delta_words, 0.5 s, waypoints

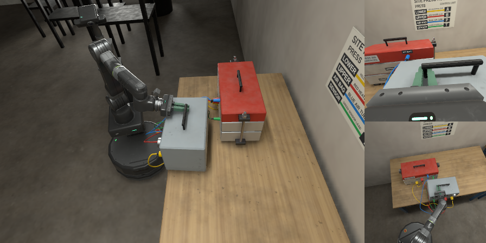R -54 732 760, 98 18 -10, -11 0 -99, 10. Base. Camera 1800, -8 73 68, 99 10 0

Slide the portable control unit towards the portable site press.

R right 4 up 14 away 18 ccw 3 tipright 1 close 10 B500500500
